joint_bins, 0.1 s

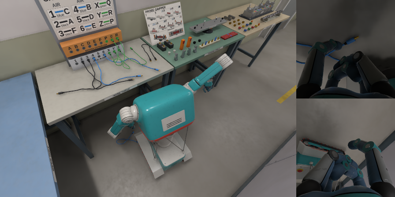R joints 51 148 -88 127 -61 45 -9, 163 -588 509, -28 0 -96, -94 18 27, 0, tips 0 18 95, 15 0 123, 0 -16 67, -15 0 123. L joints 34 31 -51 85 -155 72 5, 339 217 95, -7 5 -100, 67 -74 -8, 0, tips 0 -18 95, 18 0 123, 0 16 67, -19 0 123. Torso joints 17. Base. Camera -424 404 1597, 55 -29 -78, -45 -89 1

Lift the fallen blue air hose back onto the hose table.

128 128 128 128 128 128 128 0 128 128 128 128 128 128 128 128 128 128 128 128 129 123 126 117 126 121 128 0 128 128 128 128 128 128 128 128 128 128 128 128 128 128 128 128
